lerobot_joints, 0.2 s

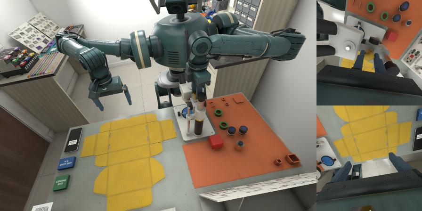R joints 1 109 15 123 -65 93 -144, 320 -358 246, 0 0 -100, 0 -100 0, 110. L joints 99 12 -77 107 -78 101 -167, 340 -19 236, 1 0 -100, 99 11 1, 28. Torso joints 403. Base. Camera 775 -187 667, -69 0 -73, 15 98 -14
{"right_j1.pos": 0.9, "right_j2.pos": 109.0, "right_j3.pos": 15.5, "right_j4.pos": 123.2, "right_j5.pos": -65.2, "right_j6.pos": 92.6, "right_j7.pos": -143.8, "right_grip.pos": 100, "left_j1.pos": 99.3, "left_j2.pos": 12.2, "left_j3.pos": -77.1, "left_j4.pos": 106.7, "left_j5.pos": -77.6, "left_j6.pos": 101.3, "left_j7.pos": -167.0, "left_grip.pos": 25, "t1.pos": 402.9, "forward.pos": 0.0, "left.pos": 0.0, "turn_left.pos": 0.0}

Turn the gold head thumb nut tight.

{"right_j1.pos": 0.9, "right_j2.pos": 109.0, "right_j3.pos": 15.4, "right_j4.pos": 123.2, "right_j5.pos": -65.2, "right_j6.pos": 92.6, "right_j7.pos": -143.8, "right_grip.pos": 100, "left_j1.pos": 99.5, "left_j2.pos": 12.2, "left_j3.pos": -77.2, "left_j4.pos": 106.8, "left_j5.pos": -77.7, "left_j6.pos": 101.4, "left_j7.pos": -166.7, "left_grip.pos": 37, "t1.pos": 402.8, "forward.pos": 0.0, "left.pos": 0.0, "turn_left.pos": 0.0}
